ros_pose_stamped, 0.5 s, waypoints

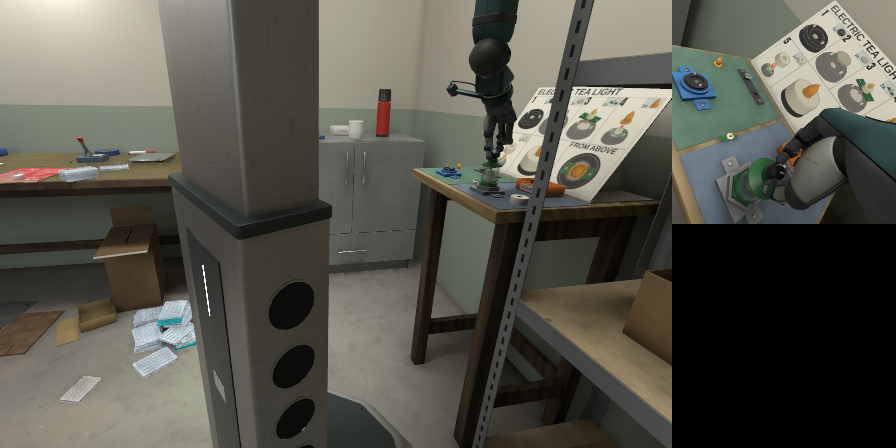R 566 3 903, 0 0 -100, 100 -2 0, 12, tips 15 28 124, 16 66 125, 7 44 77. Base. Camera -270 -431 1034, 58 73 -36, 79 -61 2
pose: {position: {x: 0.5659, y: 0.0026, z: 0.9032}, orientation: {x: 0.715, y: 0.699, z: 0.000, w: 0.001}}
gripper: {position: 0.0122}
thumb: {thumb_x: 0.0150, thumb_y: 0.0277, thumb_z: 0.1243}
index: {index_x: 0.0162, index_y: 0.0657, index_z: 0.1250}
middle: {middle_x: 0.0068, middle_y: 0.0440, middle_z: 0.0771}
base: {forward: 0.0000, left: 0.0000, turn_left: 0.000}

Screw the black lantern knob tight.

pose: {position: {x: 0.5660, y: 0.0025, z: 0.9035}, orientation: {x: 0.716, y: 0.698, z: 0.000, w: 0.001}}
gripper: {position: 0.0000}
thumb: {thumb_x: 0.0059, thumb_y: 0.0413, thumb_z: 0.1235}
index: {index_x: 0.0251, index_y: 0.0524, index_z: 0.1237}
middle: {middle_x: 0.0068, middle_y: 0.0439, middle_z: 0.0767}
